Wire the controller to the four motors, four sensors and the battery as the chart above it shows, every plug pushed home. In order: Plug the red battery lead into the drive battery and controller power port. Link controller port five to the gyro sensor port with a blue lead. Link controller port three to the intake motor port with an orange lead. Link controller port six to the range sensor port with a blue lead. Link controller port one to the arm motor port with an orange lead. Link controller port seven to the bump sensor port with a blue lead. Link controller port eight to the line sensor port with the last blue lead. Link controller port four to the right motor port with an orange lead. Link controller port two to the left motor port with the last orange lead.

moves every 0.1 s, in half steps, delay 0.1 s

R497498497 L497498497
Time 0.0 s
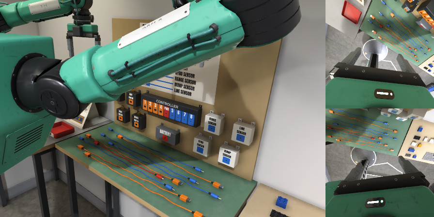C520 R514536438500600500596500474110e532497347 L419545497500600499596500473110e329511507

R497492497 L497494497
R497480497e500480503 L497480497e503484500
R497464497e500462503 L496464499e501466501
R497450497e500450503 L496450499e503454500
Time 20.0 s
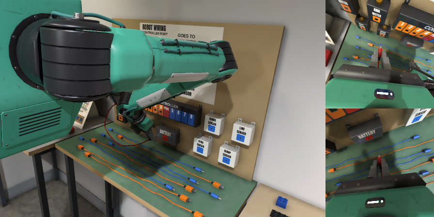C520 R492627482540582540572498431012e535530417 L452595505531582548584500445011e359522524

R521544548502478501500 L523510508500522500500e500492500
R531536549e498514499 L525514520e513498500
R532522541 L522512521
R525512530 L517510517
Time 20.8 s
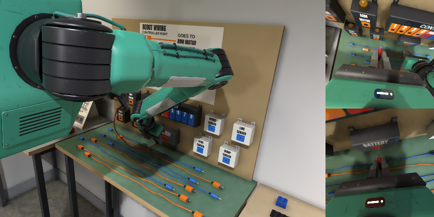C520 R499636495536582544579499438012e533534418 L458598509536582544578500438011e360522524

hold
R503498499
L501498496
hold
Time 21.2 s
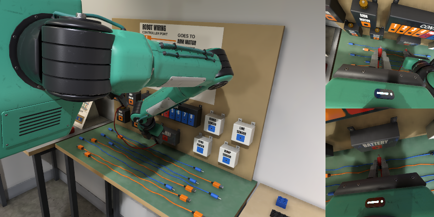C520 R499636495536582544579499438012e533534418 L458598509536582544578500438011e360522524

L501498496
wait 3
R502496501
R502494505
R504492508
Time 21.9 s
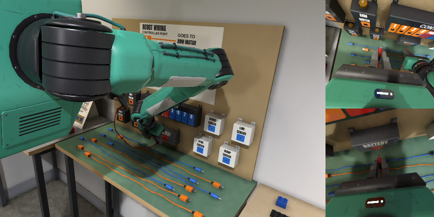C520 R499635496536582544579499438012e533534418 L458598509536582544578500438011e360522524

R504492506
R506494506
R506498506
R506498506
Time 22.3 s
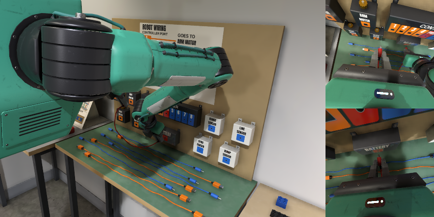C520 R501634498536582544579499438012e533534418 L458598509536582544578500438011e360522524

R506498506
R506498506
R507498505
R507498505
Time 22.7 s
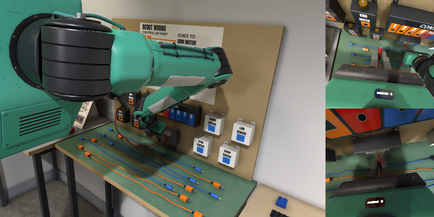C520 R502635499536582544579499438012e533534419 L458598509536582544578500438011e360522524

R507498505
R506498506
R507498509
R509498512
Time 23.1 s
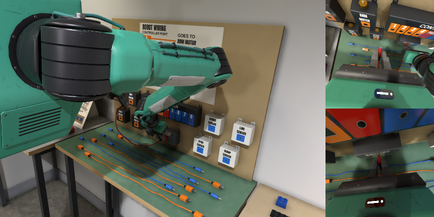C520 R503635500536583544579499438012e532534419 L458598509536582544578500438011e360522524

R510498512
R512498515
R514498516
R512498515
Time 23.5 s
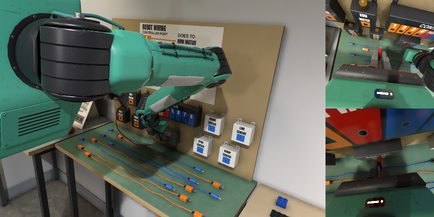C520 R504635501535583543579499438012e532534419 L458598509536582544578500438011e360522524

R514498516
R501498498503500499500
hold
hold
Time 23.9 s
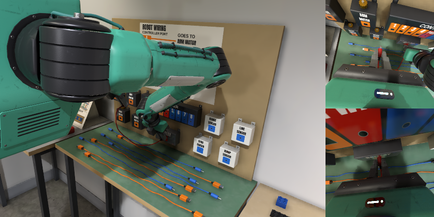C520 R504635501535583543579499438012e532534419 L458599510535582544578500438011e360522524

hold
R502498501
hold
R502498501503500499515
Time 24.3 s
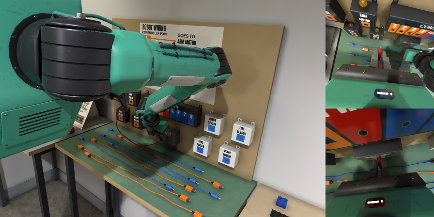C520 R504635501535583544579499438012e532534419 L458598509536582544578500438011e360522524

R502498501503500499507
hold
hold
R493492489
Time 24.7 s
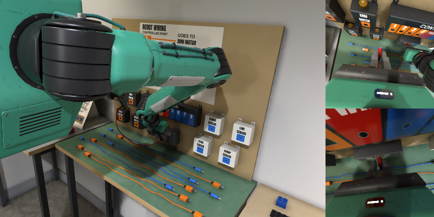C520 R504635502536582544579499438019e532534419 L458598509536582544578500438011e360522524

R484482475502500501500
R474472454
R469470427503500499500
R472472407 L506498494503500499500
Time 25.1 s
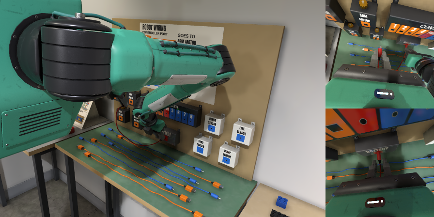C520 R499630493536582545579500438019e535531416 L458598509536582544578500438011e360522524

R488476398 L517498487
R510478402500504500500 L538498478
R538476414500512500500 L568500465
R557472425500518500500 L589502453
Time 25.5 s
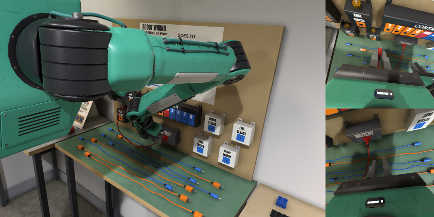C520 R500625473538581545576500436019e544528407 L465599505536582545578500438011e370523524

R564470434500518500500 L599502451
R558468438500518500500e537472445 L596500452
R546464438500518500500e530468451 L594502451
R533460438500518500500e526474452 L591504460
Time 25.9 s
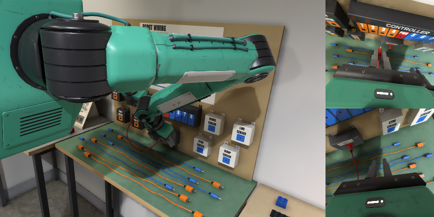C520 R512618460543581540567501426019e552521394 L486600495536582545578500438011e393526520

R526460439500520500500e523480455 L580510478
R520462444498518499500 L563514497
R514470456498514499500 L540514512
R507478469500510500500 L518510519
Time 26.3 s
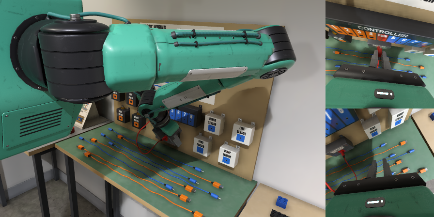C520 R516611448547582534558500419019e556517386 L500603493535582545578500438011e405529516

R502488484500506500500 L503504514
hold
L498498499
hold
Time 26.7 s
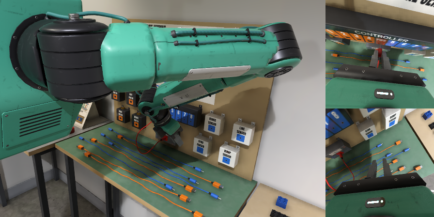C520 R517610446548582533556500417019e557517384 L501603495536582545578500438011e405529516

hold
hold
R497500501 L496496499
L494496500
R496498501
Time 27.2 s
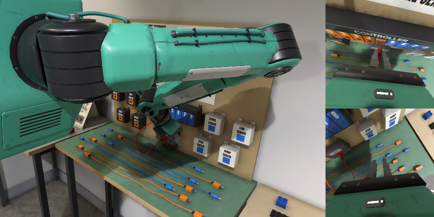C520 R517610447548582533556500417019e557517384 L501603495536582545578500438011e405529516

hold
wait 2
L498500499
L497502501
L499502504
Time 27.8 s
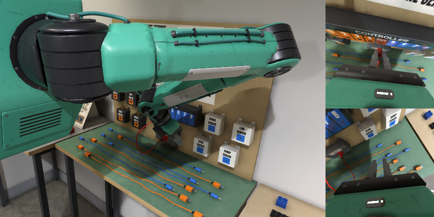C520 R517610447548582533556500417019e557517384 L501604495536582545578500438011e405529516

L502500507
L505500508
L506498506
L504498506
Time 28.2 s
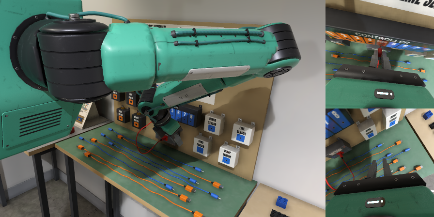C520 R517610447548582533556500417019e557517384 L502604497536582545578500438011e405530516

L504498508
L505498508
L507498511
L509498512
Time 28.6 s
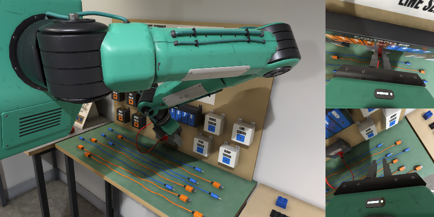C520 R517610447548582533556500417019e557517384 L503604498536582545578500438011e405530516

L510498514
R500500500 L511498517
L511498517
L513498517
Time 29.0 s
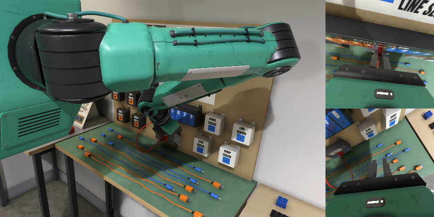C520 R516610447548582533556500417019e557517384 L503604499535583544578500438011e406529516

L500500500500500500500
L500500500503500499500
hold
L500498500501500498500
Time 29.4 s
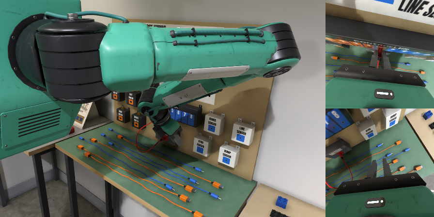C520 R517610447548582532556500417019e557517384 L504604499534583545578501438011e406529516

hold
hold
L498498499500500500500
hold
hold
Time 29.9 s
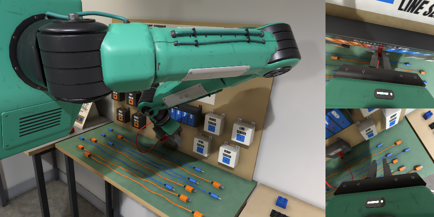C520 R517610447548582533556500417019e557517384 L504604499534583544578501438011e406529516

hold
L498498499500500500514
L498498499500500500507
hold
hold
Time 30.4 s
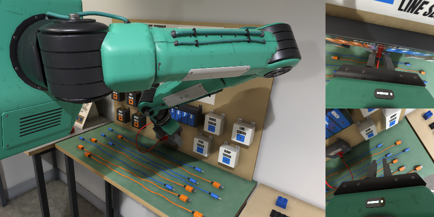C520 R517610447548582533556500417019e557517384 L504604499534583544578501438018e406529516

L497498497501500498503
R498496495500504500500 L491486488501500496500
R497492490500510500500 L482468479504500495500
R496490488500516500500 L458460481503496497500
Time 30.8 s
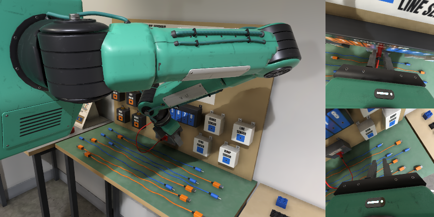C520 R517610446548582532554500416019e557517384 L503602498536582545578500438021e405528516

R497488486498518499500 L428468487501492498500
R497488486498518499500 L410480497501482498500
R498488489500520500503 L404486506500470500503
R498488489500522500500 L400492511500464500500
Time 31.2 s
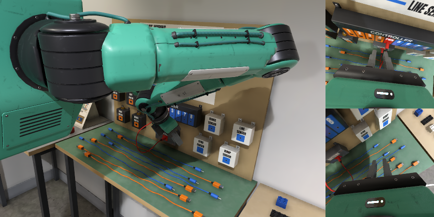C520 R516607444552582525543500410019e556517386 L488596496533581549584499445021e395525520

R498488487500522500500 L396494511500464500500
R498488487500522500500 L390496511500466500500
R497490486500522500500 L387498512500466500500
R497494486501522498500 L386506514500466500500
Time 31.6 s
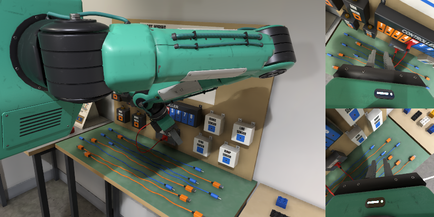C520 R517605441555582516528500404022e556518387 L466595499520581555595499468024e381526523

R497502486501522498500 L388514517499464502500
R499512485500524500503 L394526517499464502500
R499522485500526500500 L402536518500462500500
R499532485500526500500 L410546519500462500500
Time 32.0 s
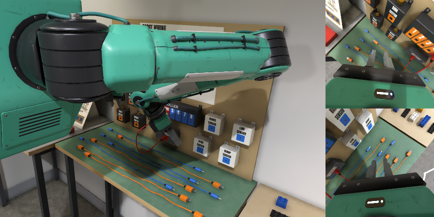C520 R516607438557582507511500401025e555522389 L444599503505581558600499492024e367530524

R499540485500528500500 L417554519499462502500
R497548484500528500500 L425562520499462502500
R497554484500528500500 L429570521502462501500
R499560485500530500500 L433576521502464501500
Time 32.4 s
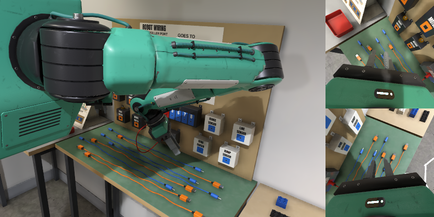C520 R516616436557582495491500400025e553531391 L427611508489581557598499520024e357538523

R499560485500530500500 L437576522500464500500
R500556489500528500500 L445570523500464500500
R504550495500528500500 L453564524501464498500
R511548504503526499500 L466560528501466496500
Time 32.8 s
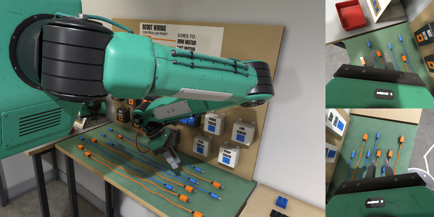C520 R516628433555582482470500405025e551541393 L415627514473581552589500545024e352545520

R520548516507524498500 L477558541504470495500
R533540539512520496500 L503546556507476492500
R550528563515516493500 L533530574511480487500e529510502
R559518579518512492500 L554518581514484484500
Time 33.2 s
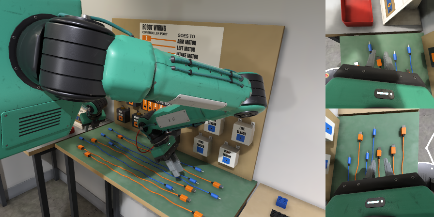C520 R521638439553582478454506411025e548546394 L413638524467581549577494563024e354549520

R564512583518510492500 L561510584514486486500
R559508577513506494500 L560506575508490490500
R552506568 L555504567504496495500
R540504553503500499500 L541502551
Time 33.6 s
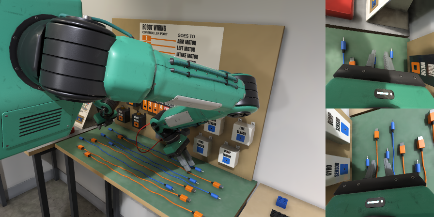C520 R534641456556581482449516416025e545547399 L426641541468580551570483569024e363551520

R529502538 L529502536
R516500521 L517500519
R506498506 L506498506
hold
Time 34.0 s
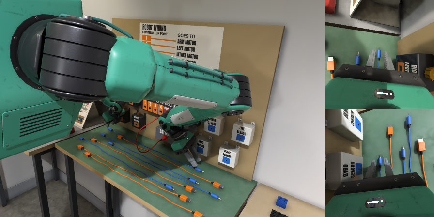C520 R540642463556581482449517416025e544548401 L431642548469580552570483569024e367552520

hold
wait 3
R501498498
L501498496
hold
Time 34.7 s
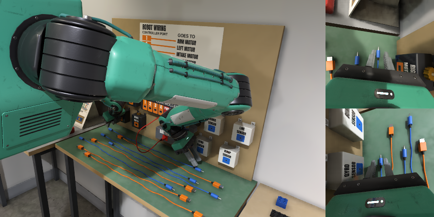C520 R540642463557581482449517416025e544547401 L431642548469580552570482569024e367552520

hold
hold
R504510499502498501500 L502508501499502497500
R508524503502496501500 L506520502
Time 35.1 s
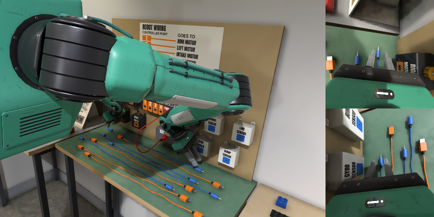C520 R540642463557581483449517415025e544548401 L432643548470580552570482569024e367552520

R506530502500496500500 L504526501
R502526501500498500500 L503524499
R499520497 L500518500
R499512496500498500494 L499512497498502499494
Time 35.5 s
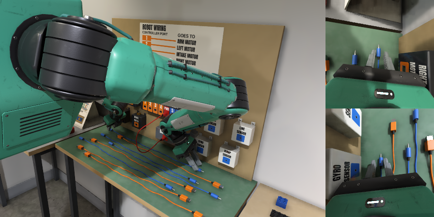C520 R541648464557581484451517415025e542551402 L432648548470580552571482569024e369555519

R499506496497490501500 L498506495497510503500
R498502495494482504500 L496502494496518505500
R496502492492480504500 L496500494494520506500
R497502490492484504500 L496498494494518506500
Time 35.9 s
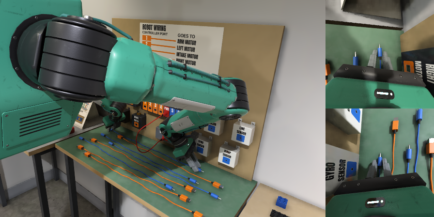C520 R541649463557581487460513409018e543550401 L432650548473581552578487561018e368554519

R496502492495490502500 L498498495496510505500
hold
R499500496
R499500496500500500482 L501498498500500500482
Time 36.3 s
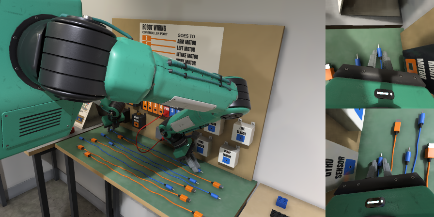C520 R540649463557582488464511407018e543550401 L431650547474582552581489558018e367554519

hold
L499498497
hold
hold
hold
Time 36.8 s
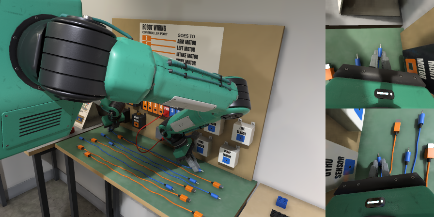C520 R540649463557581488464511407012e543550401 L432650547474582551581489558011e367554519

R495480492 L495476490
R485460482499500502500e512472496 L488456479
R466452460497494501500 L474452454499506502500
R445458440496486501500 L457462431499514504500
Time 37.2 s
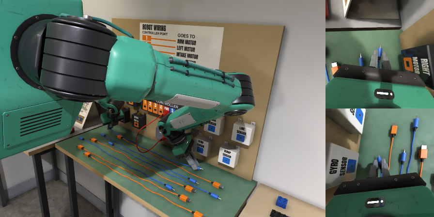C520 R537643459556582488466510407012e546545399 L429643543475582552582490556011e363550520

R435468426494478500500 L447470417500522506500
R434474423491476501500 L446476415497526508500
R434480423491476501500 L448480413497526508500
R435480426491476501500 L453478413497524508500
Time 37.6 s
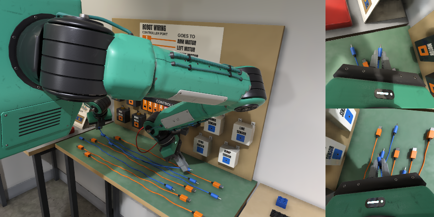C520 R523638444557582494482505402012e549542394 L417638526481581555591494541011e351546520

R442474432491474501500 L469472408497526508500e483488500
R450470439491472501500 L493464406497528508500
R464468457496470501500 L523456413497530508500
R479470475497468501500 L549452424499532504500
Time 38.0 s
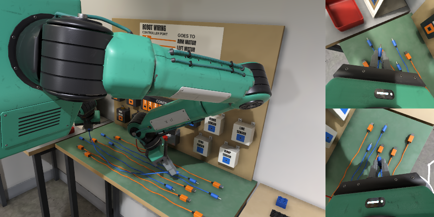C520 R512632432557582502503501400012e551539393 L415630507488582556598499522011e351545520

R494468494498470499500 L569450438499532502500
R503468503498472499500 L579450446499530502500
R509468512500474500500 L587450453500526500500
R514470516500474500500 L590452456500526500500
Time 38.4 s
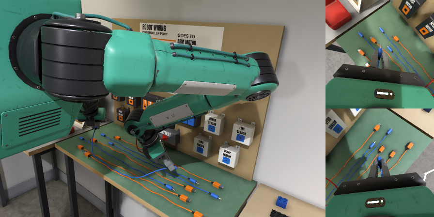C520 R512625433556582513524500403012e553531391 L431620495500582557600500500011e365543522

R514472516500476500500 L590452458500524500500
R515472518500476500500 L591452460500524500500
R517474519500476500500 L592454463501526498500
R516476521500474500500 L593456466501526498500
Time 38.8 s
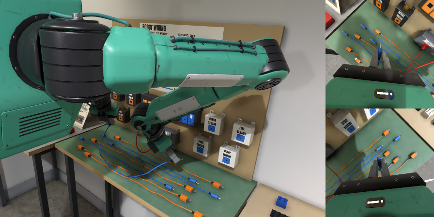C520 R515620437552582523541499409012e555523388 L450611487511582556598500482011e383540521

R517480523502472501500e514478467 L595456466500528500500
R518484528502470501500e517490459 L596458469500530500500
R521492529500472500500e517498459 L599462474500528500500
R524502534500476500500e513508469 L602470482500524500500
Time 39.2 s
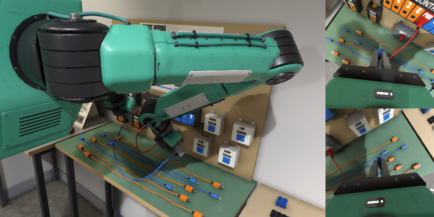C520 R520617442546582533559500419012e558520380 L470602480522582553593500462011e398534518

R529522542500476500500 L603480497500524500500
R533540550500474500500e507540475 L603492509501528498500
R535550557500472500500e507550475 L601498521501530498500
R537552558502472501500 L592504527501530498500
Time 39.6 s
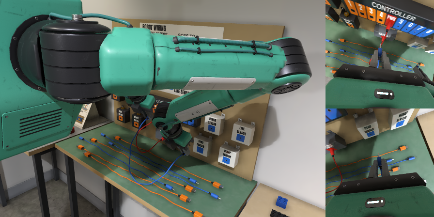C520 R527625452539583540572499431012e560527375 L492600481531582548584500445011e408531514

R538542560502480501500 L574510531501520498500
R537530558 L552514534
R530518547 L530514530
R523510532 L513510524
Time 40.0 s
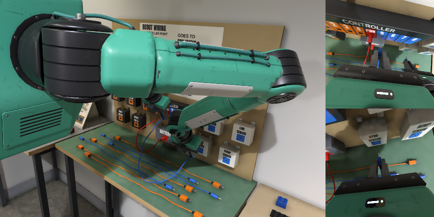C520 R536632464535582544578500438012e558530379 L505603487536582545578500438011e412531513

R511502517 L502504511
L499500504500500500500
hold
hold
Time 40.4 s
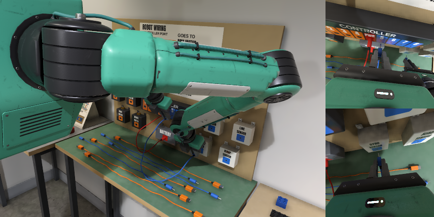C520 R537633466535582544578500438012e558530380 L506604489536582545578500438011e412532513

hold
hold
R496498499
L496498501
R496498501
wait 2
